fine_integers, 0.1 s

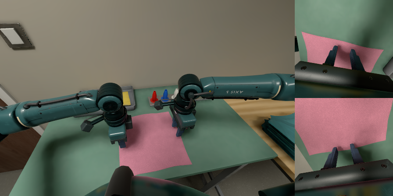R 366 -182 36, 0 1 -100, 100 2 0, 36. L 358 36 36, -1 -1 -100, 100 1 -1, 36. Base. Head -10 41. Camera 112 -15 448, 74 -13 -66, -18 -98 0
36573,-18204,3568,-21895,-22381,-92,3562,35832,3561,3624,22054,22344,-148,3594,0,0,0,-1784,7210

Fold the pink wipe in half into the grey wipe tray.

36454,-18285,1668,-21927,-22371,-125,3626,35830,3563,1724,22038,22325,-148,3586,-1,-1,1,-1787,7209
